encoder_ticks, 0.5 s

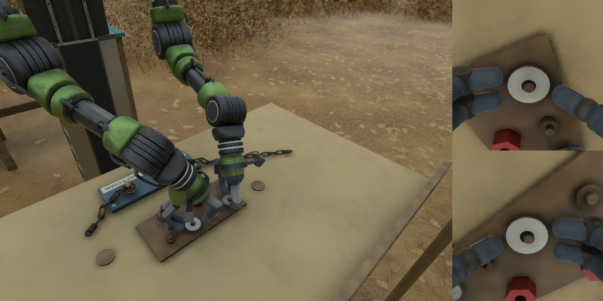R joints -17 18 63 32 -53 125, 579 -17 881, 0 0 -100, -52 -86 0, 41, tips 0 -30 130, 12 29 131, -12 29 131. L joints -11 10 74 14 -46 157, 576 104 881, 0 0 -100, 89 -46 0, 41, tips 0 30 130, 12 -28 131, -12 -29 131. Torso joints 801. Base. Camera 932 -235 1411, -59 53 -60, 65 76 3
1851,2248,2769,2412,1442,3474,41,0,-30,130,12,29,131,-12,29,131,1920,2162,2887,2210,1527,3839,41,0,30,130,12,-28,131,-12,-29,131,801,0,0,2048

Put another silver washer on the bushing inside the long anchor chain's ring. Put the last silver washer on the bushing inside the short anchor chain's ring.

1851,2250,2756,2417,1452,3466,23,0,-20,130,12,19,131,-12,19,131,1920,2164,2875,2212,1538,3835,23,0,20,130,12,-19,131,-12,-19,131,801,0,0,2048
